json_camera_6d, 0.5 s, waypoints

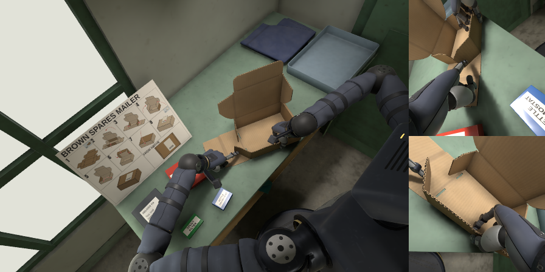R 301 34 961, 23 66 71, -35 -63 70, 21, tips 15 40 123, 21 55 125, 4 97 127, -12 51 121, -28 50 109. L 55 139 965, 9 54 84, -70 63 -33, 0, tips 26 -84 87, 28 -147 92, 5 -40 64, -10 -38 59, -21 -38 54. Camera 1712, -14 -50 -86
{"right": {"position": [0.301, 0.034, 0.961], "rotation": [-0.906, 0.413, -0.089, -0.353, -0.625, 0.696], "gripper": 0.021, "thumb": [0.015, 0.040, 0.123], "index": [0.021, 0.055, 0.125], "middle": [0.004, 0.097, 0.127], "ring": [-0.012, 0.051, 0.121], "little": [-0.028, 0.050, 0.109]}, "left": {"position": [0.055, 0.139, 0.965], "rotation": [0.710, 0.552, -0.437, -0.698, 0.634, -0.332], "gripper": 0.000, "thumb": [0.026, -0.084, 0.087], "index": [0.028, -0.147, 0.092], "middle": [0.005, -0.040, 0.064], "ring": [-0.010, -0.038, 0.059], "little": [-0.021, -0.038, 0.054]}}

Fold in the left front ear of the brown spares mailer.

{"right": {"position": [0.303, 0.038, 0.969], "rotation": [-0.907, 0.411, -0.091, -0.347, -0.606, 0.716], "gripper": 0.005, "thumb": [0.016, 0.054, 0.119], "index": [0.021, 0.045, 0.121], "middle": [0.004, 0.114, 0.126], "ring": [-0.012, 0.049, 0.120], "little": [-0.028, 0.050, 0.109]}, "left": {"position": [0.071, 0.088, 0.993], "rotation": [0.506, 0.706, -0.495, -0.858, 0.468, -0.210], "gripper": 0.000, "thumb": [0.026, -0.083, 0.088], "index": [0.027, -0.141, 0.100], "middle": [0.005, -0.041, 0.065], "ring": [-0.010, -0.038, 0.058], "little": [-0.021, -0.038, 0.055]}}
